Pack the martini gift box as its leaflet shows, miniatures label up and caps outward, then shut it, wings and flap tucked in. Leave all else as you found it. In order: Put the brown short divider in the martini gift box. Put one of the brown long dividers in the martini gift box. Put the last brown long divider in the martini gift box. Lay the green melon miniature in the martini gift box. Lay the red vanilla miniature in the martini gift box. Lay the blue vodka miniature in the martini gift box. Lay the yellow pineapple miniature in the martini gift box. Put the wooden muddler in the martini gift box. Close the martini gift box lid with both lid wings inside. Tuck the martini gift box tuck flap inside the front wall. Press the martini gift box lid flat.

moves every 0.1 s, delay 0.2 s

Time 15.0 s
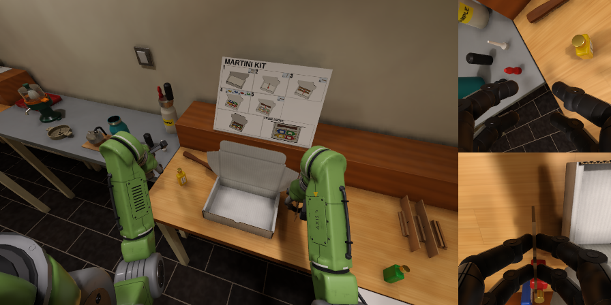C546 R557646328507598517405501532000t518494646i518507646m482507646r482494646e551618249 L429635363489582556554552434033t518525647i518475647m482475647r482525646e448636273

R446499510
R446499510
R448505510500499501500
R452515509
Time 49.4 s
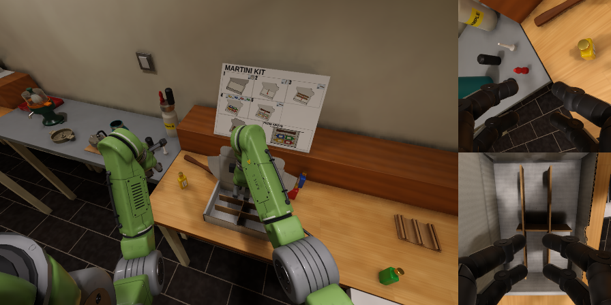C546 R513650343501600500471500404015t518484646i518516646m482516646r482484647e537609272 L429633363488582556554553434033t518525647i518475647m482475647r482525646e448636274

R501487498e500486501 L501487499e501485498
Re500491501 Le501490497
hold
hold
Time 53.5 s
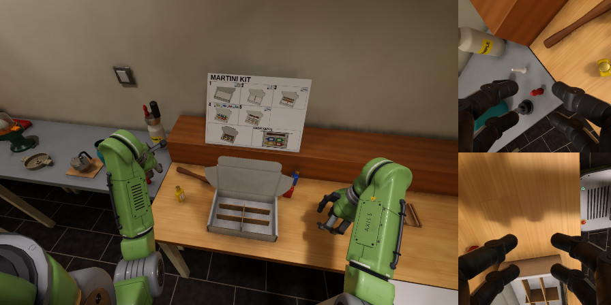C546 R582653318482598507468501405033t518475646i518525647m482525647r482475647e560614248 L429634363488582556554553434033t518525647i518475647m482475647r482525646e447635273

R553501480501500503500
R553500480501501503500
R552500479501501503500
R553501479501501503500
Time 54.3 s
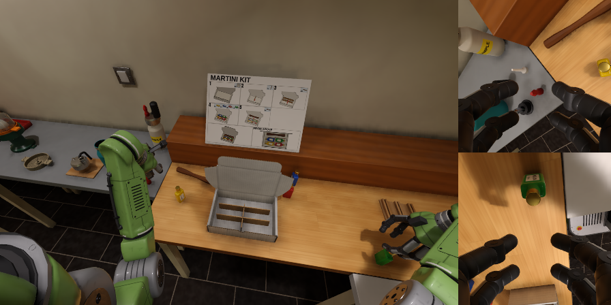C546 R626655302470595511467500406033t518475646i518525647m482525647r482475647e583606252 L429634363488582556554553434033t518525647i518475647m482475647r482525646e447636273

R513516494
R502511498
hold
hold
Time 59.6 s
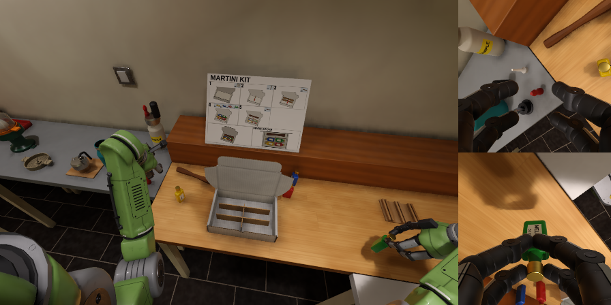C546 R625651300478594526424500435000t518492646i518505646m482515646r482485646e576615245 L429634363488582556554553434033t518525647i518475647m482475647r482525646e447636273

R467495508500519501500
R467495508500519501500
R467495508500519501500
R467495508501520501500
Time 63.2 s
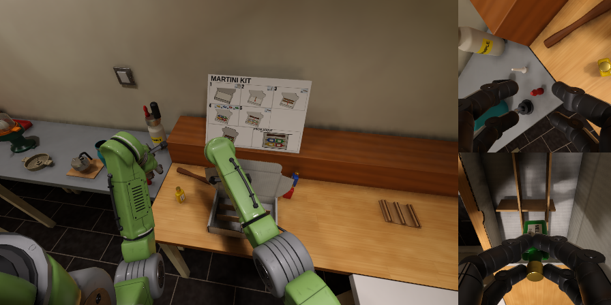C546 R515658340535594494515500599000t518492646i518505646m482515646r482485646e528613275 L429635363488582556554553434033t518525647i518475647m482475647r482525646e448636272

hold
hold
hold
R502499498
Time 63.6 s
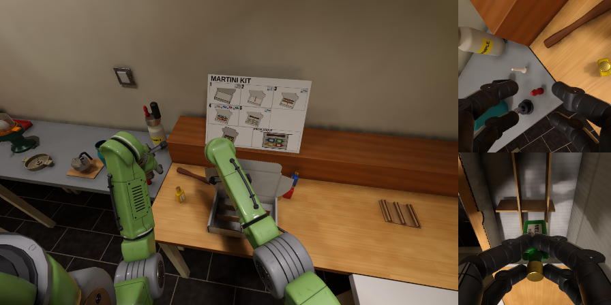C546 R515658340534594495514500599000t518492646i518505646m482515646r482485646e528613275 L429635363488582556554553434033t518525647i518475647m482475647r482525646e448636273

hold
hold
R501499499
hold
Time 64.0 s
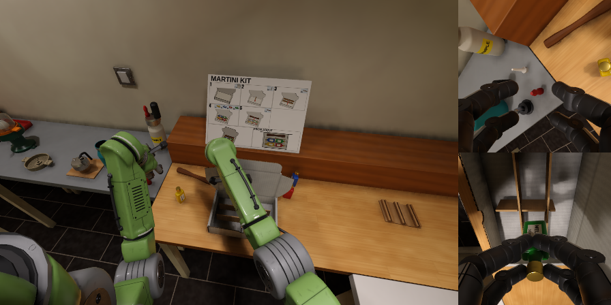C546 R515658340534594495514500599000t518492646i518505646m482515646r482485646e528614275 L429635363488582556554553434033t518525647i518475647m482475647r482525646e448636273

hold
hold
R501506498500501500500
R502515498
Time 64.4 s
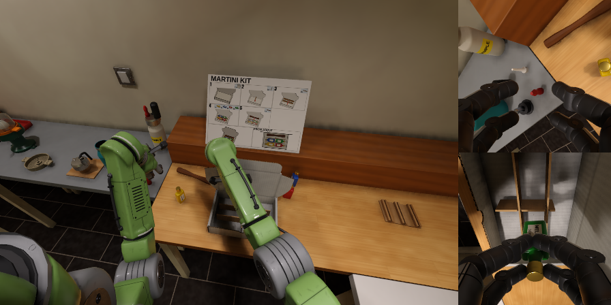C546 R515658340534594495514500599000t518492646i518505646m482515646r482485646e528614275 L429635363488582556554553434033t518525647i518475647m482475647r482525646e448636273

R502524499500501500500e501514499
R501528499e501516500 Le500500502
R501523499i500497498
R502514499501500502500
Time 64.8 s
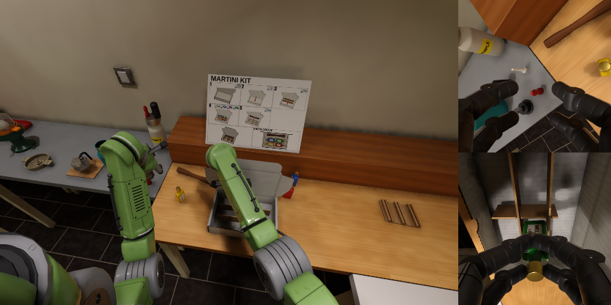C546 R515664340534594494516500599000t518492646i518505646m482515646r482485646e528617275 L429635363488582556554553434033t518525647i518475647m482475647r482525646e448636273

R507505498502500508500
R513499496502500514500
R517495496503500517500
R519496496503501519500
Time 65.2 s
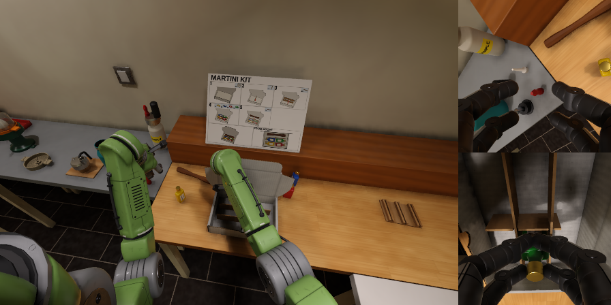C546 R517670339527596495516500599000t518492646i518505646m482515646r482485646e531622273 L429634363488582556554553434033t518525647i518475647m482475647r482525646e448635272

R518498497503500519500
R518500497503500519500
R517501497503500518500
R517502496503500518500
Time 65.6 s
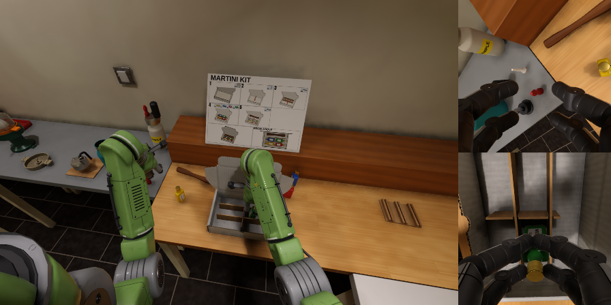C546 R523669339500600500516500599000t518492646i518505646m482515646r482485646e540628268 L429634363488582556554553434033t518525647i518475647m482475647r482525646e448636273

R517504496503500519500
R516505496503500518500
R513506497503500516500
R508508497502500514500
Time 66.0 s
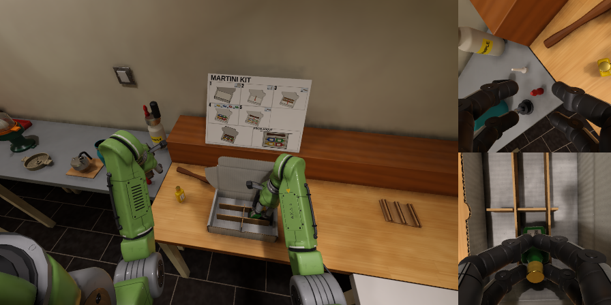C546 R529670338477597504516500599000t518492646i518505646m482515646r482485646e549634263 L429634363488582556554553434033t518525647i518475647m482475647r482525646e448636273

R504509498501500508500
R502509499
R501509499
R500509499i500495498
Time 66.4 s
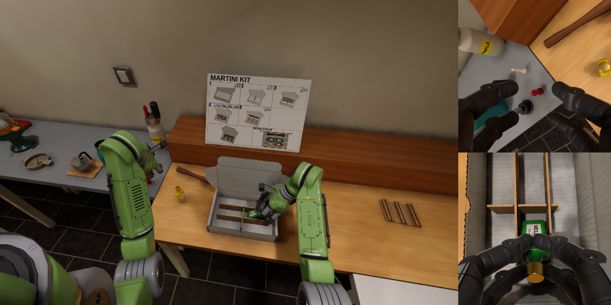C546 R532673337459591507516500599000t518492646i518505646m482515646r482485646e553638259 L429634363488582556554553434033t518525647i518475647m482475647r482525646e447636273

R500505499
hold
hold
hold
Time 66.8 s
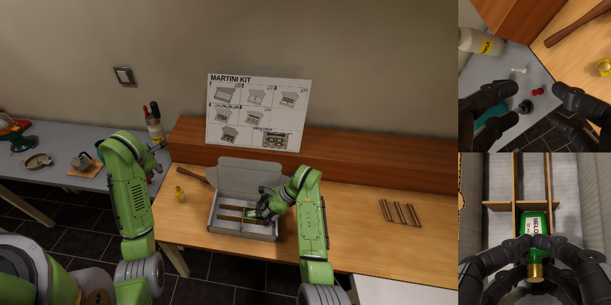C546 R532676337459591507516500599000t518492646i518505646m482515646r482485646e553639259 L429634363488582556554553434033t518525647i518475647m482475647r482525646e448636273

Ri500496499
Ri500497499
Rt500497500i500502500m500499499r500500499
R500499499t500489501i500513501m500505500r500494500
R500498499t500484500i500519500m500509500r500491500
Rt500486500i500518500m500509500r500491500
R501498499i500511500
R501496499m500503500r500497500
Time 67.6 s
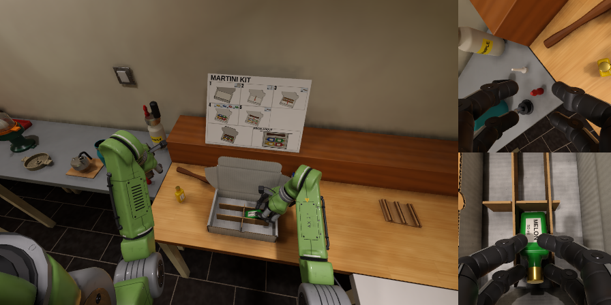C546 R532676337459591507516500599015t518483647i518514647m482519646r482481646e553639259 L429634363488582556554553434033t518525647i518475647m482475647r482525646e448636273

R502487498501499500500
R505477498501497499500
R511469497502491497500
R518466496503485495500
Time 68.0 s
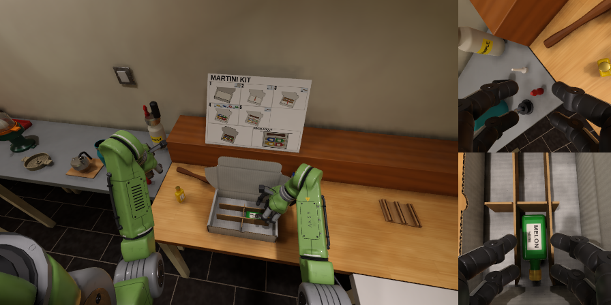C546 R532674337459591507516500599034t518475646i518525646m482525646r482475646e553638259 L429634363488582556554553434033t518525647i518475647m482475647r482525646e448636273

R527472494503482495500
R534479493503481495500e508469503 Le500501501
R539487492503480494500
R541491491503480494500
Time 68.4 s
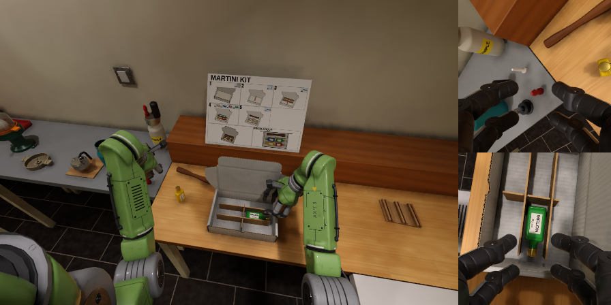C546 R540661336463593504497495600034t518475646i518525647m482525646r482475646e555631262 L429634363488582556554553434033t518525647i518475647m482475647r482525646e448636273

R541494490502481495500
R541493491502481495500
R541493492501481495500
R541493495501480495500
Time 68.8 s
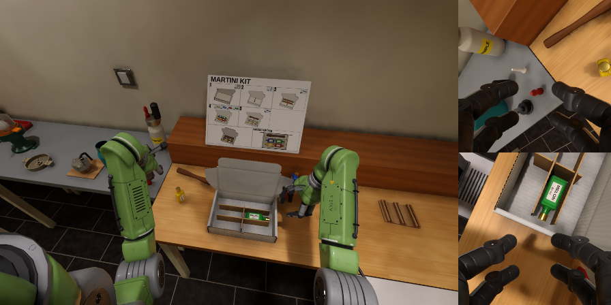C546 R554659333469595499472492596034t518475646i518525647m482525646r482475646e559621262 L429636363488582556554553434033t518525647i518475647m482475647r482525646e448637273

R538494504501480495500
R534495516501481496500
R525497528500481496500
R515498537500480496500e509471539 Le500501501
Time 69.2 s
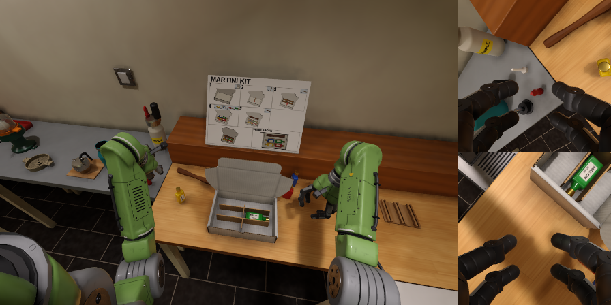C546 R573656332477597493443492582034t518475646i518525647m482525646r482475646e563612265 L429636363488582556554553434033t518525647i518475647m482475647r482525646e448637273

R508498541501480496500e506472542
R505498543501481497500e505479544
R503499543500481497500e503493526 Le501497498
R500498542500480498500e501481545
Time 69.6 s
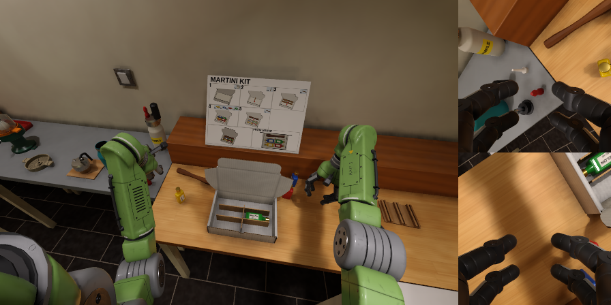C546 R581656346484598486422496562034t518475646i518525647m482525646r482475646e568601281 L429636363488582556554553434033t518525647i518475647m482475647r482525646e447638273

R492498540500480498500e497476544 Le500497500
R480499535500482498500e490478538 Le500499501
R464502525501488499500
R455505514e477506512 Le500498501
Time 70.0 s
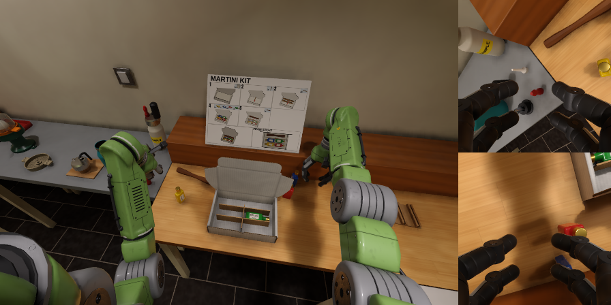C546 R582655363491598480407499537034t518475646i518525647m482525646r482475646e568591300 L429635362488582556554553434033t518525647i518475647m482475647r482525646e447636273

R465512504
R482516499
R495512497501500500500
hold
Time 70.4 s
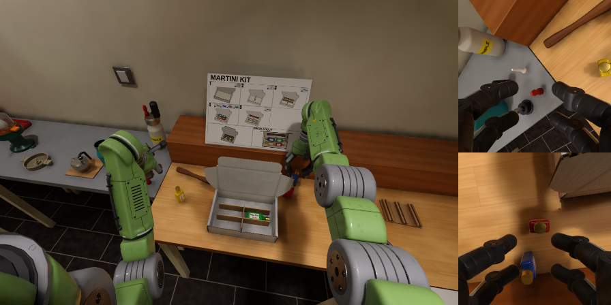C546 R568656370494598479404500527034t518475646i518525647m482525646r482475646e561590306 L429634362488582556554553434033t518525647i518475647m482475647r482525646e448635272

R501501499
hold
hold
hold
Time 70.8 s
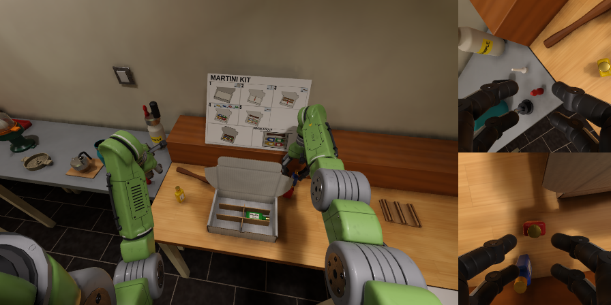C546 R566660370494598480404500527034t518475646i518525647m482525646r482475646e560592306 L429634362488582556554553434033t518525647i518475647m482475647r482525646e447635272

hold
R500498497
R500498496
hold
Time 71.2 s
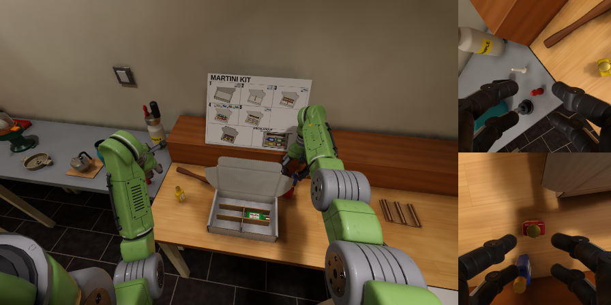C546 R566660370494598480404500527034t518475646i518525647m482525646r482475646e560593306 L429634362488582556554553434033t518525647i518475647m482475647r482525646e448635272

hold
hold
R499506498
R499513497500499500500
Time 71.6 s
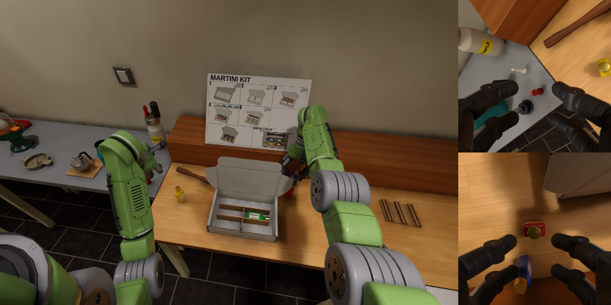C546 R566660370494598480404500527034t518475646i518525647m482525646r482475646e560593305 L429634362488582556554553434033t518525647i518475647m482475647r482525646e448635272

R499519496
R500522496500499500500
R500519496500499500500
R500513497
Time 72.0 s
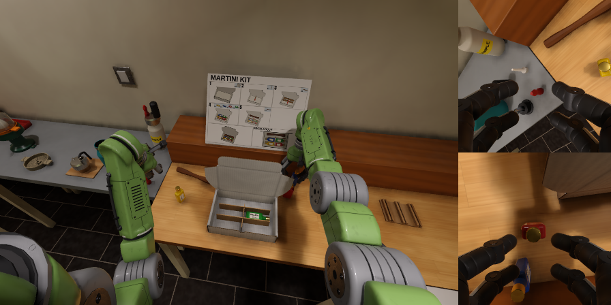C546 R565665370495598480403500526034t518475646i518525647m482525646r482475646e560595305 L429634362488582556554553434033t518525647i518475647m482475647r482525646e448635272

hold
R500501497
hold
hold
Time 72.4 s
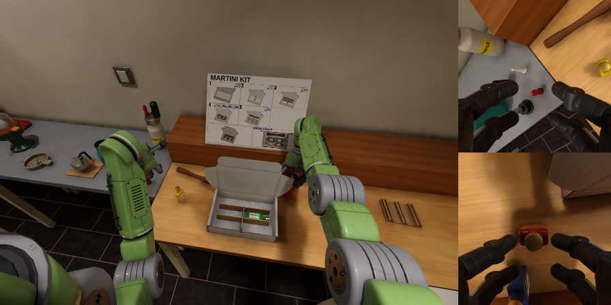C546 R565671369495598480403500525034t518475646i518525647m482525646r482475646e560597306 L429634362488582556554553434033t518525647i518475647m482475647r482525646e448635272

Rt500502500i500497500m500498500r500502500
Rt500504500i500495500m500496500r500504500
Rm500496500
Rt500504500i500495500m500496500r500504500
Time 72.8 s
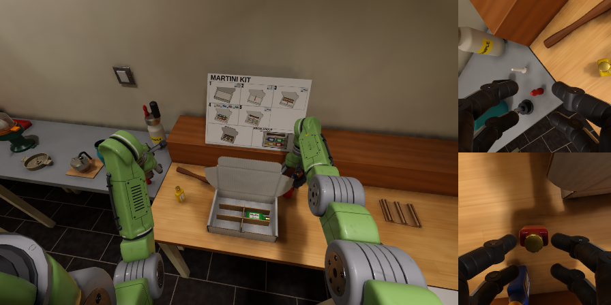C546 R565671369495598480403500525034t518475646i518525647m482525646r482475646e560598305 L429634362488582556554553434033t518525647i518475647m482475647r482525646e448635272

Rt500504500i500495500m500496500r500504500
Rt500504500i500495500m500496500r500504500
Rt500504500i500495500m500496500r500504500
Rt500504500i500495500m500496500r500504500
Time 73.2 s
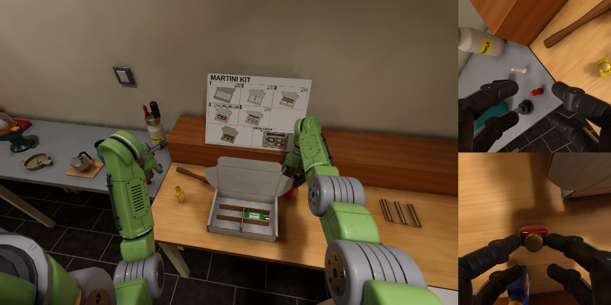C546 R565671369495598480403500525022t518480646i518519647m482520646r482480646e560598305 L429634362488582556554553434033t518525647i518475647m482475647r482525646e448635272

Rt500504500i500495500m500496500r500504500
R500499498t500499500i500500499m500496500r500504500
Ri500500499m500496500r500504500
Rm500496500r500504500
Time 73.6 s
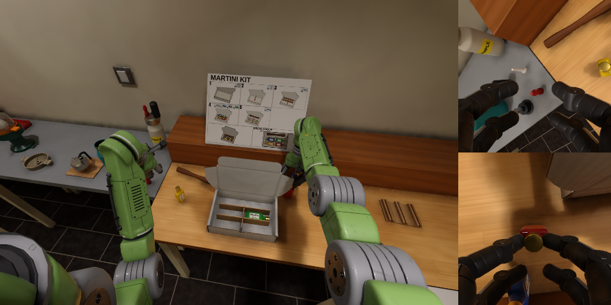C546 R565671369495598480403500525015t518484647i518515647m482515646r482484646e560597305 L429634362488582556554553434033t518525647i518475647m482475647r482525646e448635272

Rm500496500r500504500
Rm500496500r500504500
Rm500496500r500504500
Rm500495500r500504500
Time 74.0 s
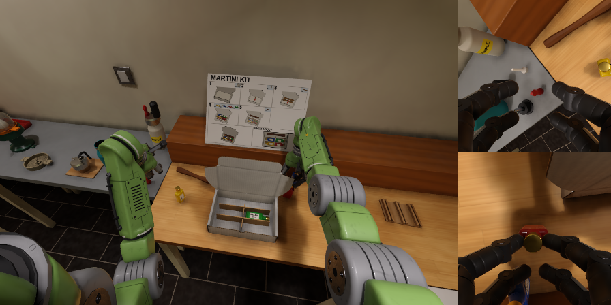C546 R565671369495598480403500525017t518482646i518516646m482512646r482488646e560597305 L429634362488582556554553434033t518525647i518475647m482475647r482525646e448635272

Rm500495500r500504500
Rt500502499i500497499m500498499r500502499
Rt500508497i500489496m500491495r500510495
Rt500513495i500482493m500484491r500517491
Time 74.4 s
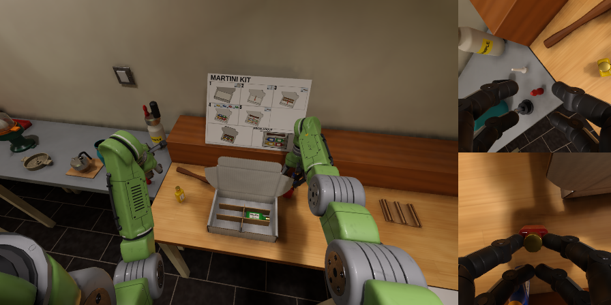C546 R565671369495598480403500525017t518482646i518516646m482507647r482493647e560597305 L429634362488582556554553434033t518525647i518475647m482475647r482525646e448635272

R500497498t500514495i500480491m500482490r500518490
R500489498i500481492
R500479497r500517491
R504465497
R509456496
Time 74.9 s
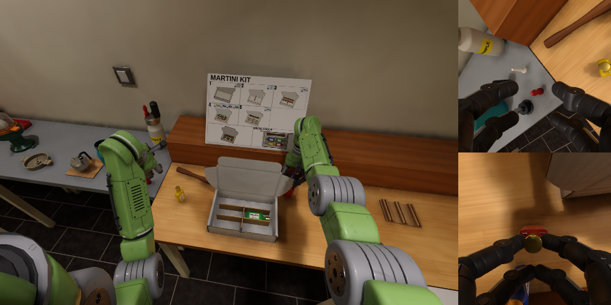C546 R565670369495598480403500525013t518485646i518513646m482505645r482495645e560597305 L429634362488582556554553434033t518525647i518475647m482475647r482525646e448635272

R525462496
R539477493499499500500
R540488488499493500500
R530493482499487500500
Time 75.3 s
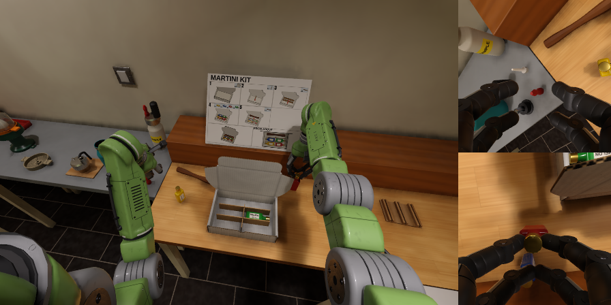C546 R570655369495598481403500525013t518485646i518513646m482505645r482495645e562592304 L429634362488582556554553434033t518525647i518475647m482475647r482525646e448635272

R513497473500483500500
R499498465500482500500
R492499460499481499500
R490498460499481499500
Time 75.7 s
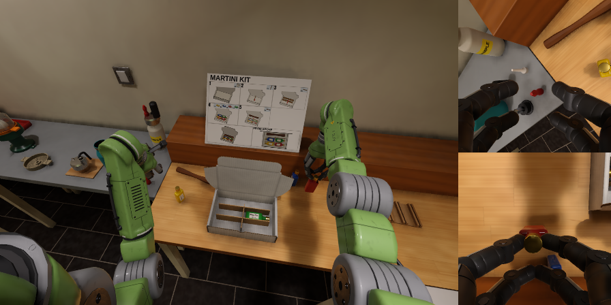C546 R582651362498598480400499509013t518485646i518513646m482505645r482495645e566591298 L429634362488582556554553434033t518525647i518475647m482475647r482525646e447635272

R488500460499481500500e487509465
R487500462498481500500e487510465
R482500465498481500500e486506467 Le500500501
R475501469499481500500e485505470
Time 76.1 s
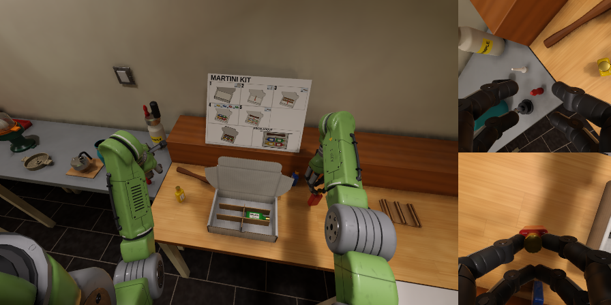C546 R580651346504598481402500482013t518485646i518513646m482505645r482495645e562597283 L429634363488582556554553434033t518525647i518475647m482475647r482525646e448635272

R467501477499481500500e484506476
R462500484498481500500e484506484
R459500491498481500500e484505491
R459500495499481500500e485507494 Le500500502
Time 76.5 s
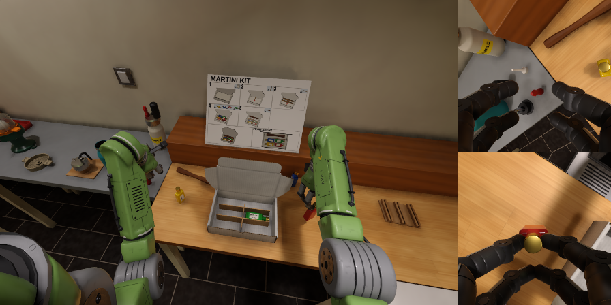C546 R572652335509598482409501459013t518485646i518513646m482505645r482495645e555601269 L429635363488582556554553434033t518525647i518475647m482475647r482525646e447636272

R460499497500481501500e485507496 Le500499501
R460500496500481501500
R461499495499482500500
R461499495499482500500
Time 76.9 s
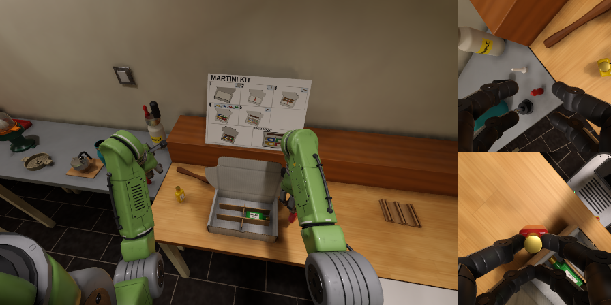C546 R553651332514598485426500433013t518485646i518513646m482505645r482495645e549603265 L429634363488582556554553434033t518525647i518475647m482475647r482525646e448635273

R461499495500482501500
R461500495500481501500
R461500496500481500500
R462500496500481500500
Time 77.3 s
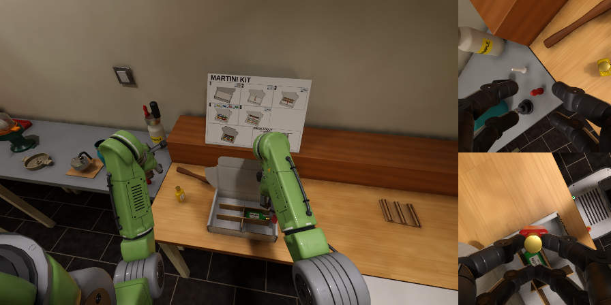C546 R536651330518598489447500415013t518485646i518513646m482505645r482495645e543603263 L429634363488582556554553434033t518525647i518475647m482475647r482525646e448635273

R463503495500482501500
R466506495500483501500
R477510496500487501500
R489511497501492501500
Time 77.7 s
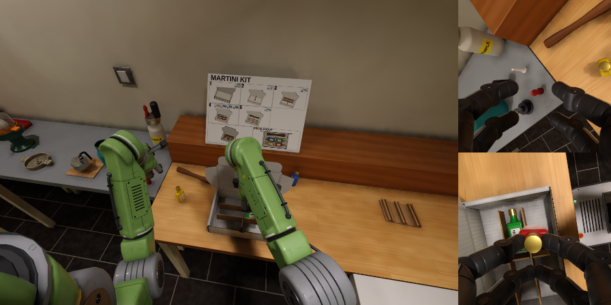C546 R520652329521598494472500404013t518485646i518513646m482505645r482495645e537603262 L429634363488582556554553434033t518525647i518475647m482475647r482525646e448635273

R497508498
R500503498500499501500
hold
hold
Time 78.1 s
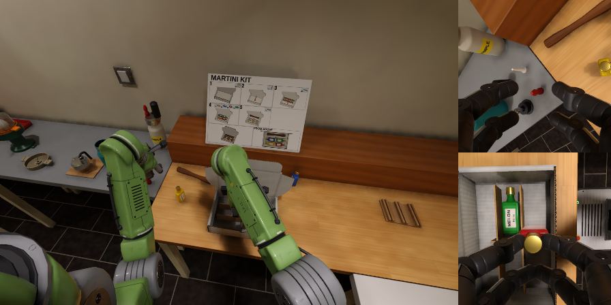C546 R513656328521598497485500401013t518485646i518513646m482505645r482495645e535606262 L429634363488582556554553434033t518525647i518475647m482475647r482525646e448635273

hold
hold
R501499500
R502499500
hold
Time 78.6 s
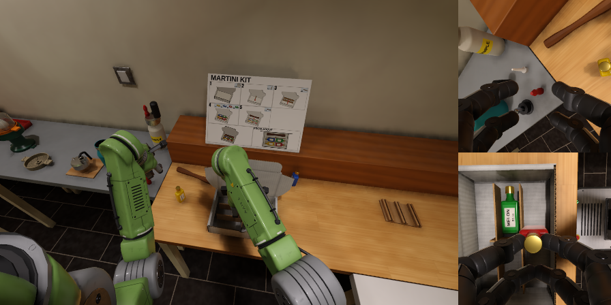C546 R513656328520598497486500401013t518485646i518513646m482505645r482495645e535606262 L429634363488582556554553434033t518525647i518475647m482475647r482525646e448635273

hold
hold
R501507499
R501515499
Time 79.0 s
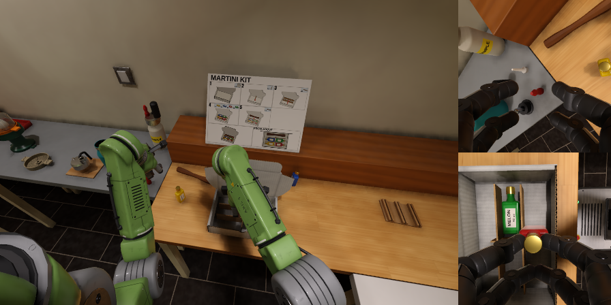C546 R514656328520598497486500401013t518485646i518513646m482505645r482495645e535606262 L429634363488582556554553434033t518525647i518475647m482475647r482525646e448635273

R501524499
R500527499501500500500
R500523498
R502515498501500501500
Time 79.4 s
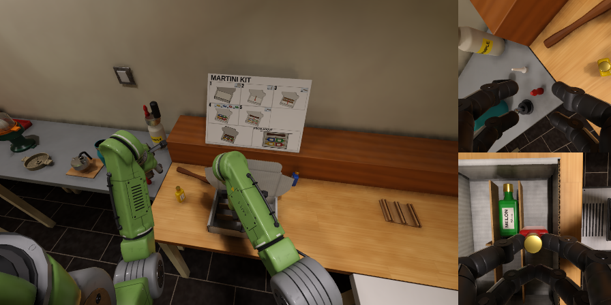C546 R514662328520598496486499401013t518485646i518513646m482505645r482495645e535610262 L429634363488582556554553434033t518525647i518475647m482475647r482525646e448635273

R508505498501500507500
R514499497502500514500
R518496496503500518500
R519497496503500519500
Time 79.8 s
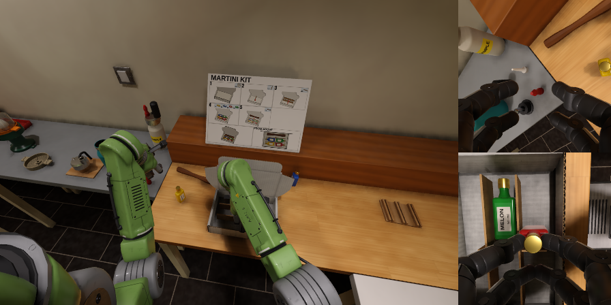C546 R515669328514599498485500401013t518485646i518513646m482505645r482495645e537615260 L429634363488582556554553434033t518525647i518475647m482475647r482525646e448635272

R518498496503500519500
R517500496503500519500
R518501496503500518500
R518502497503500518500
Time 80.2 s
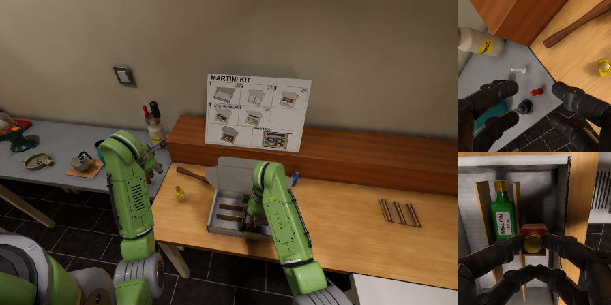C546 R521669327487599502486500401013t518485646i518513646m482505645r482495645e545620253 L429634363488582556554553434033t518525647i518475647m482475647r482525646e448635273

R517503497503500516500
R515505496502500513500
R511507497501500508500
R506508498
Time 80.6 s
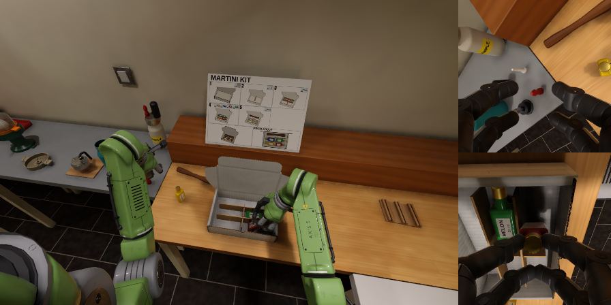C546 R528670326463593506486500401013t518485646i518513646m482505645r482495645e551624247 L429634363488582556554553434033t518525647i518475647m482475647r482525646e448635273

R503509499
R502510499
R501510499
R500509499
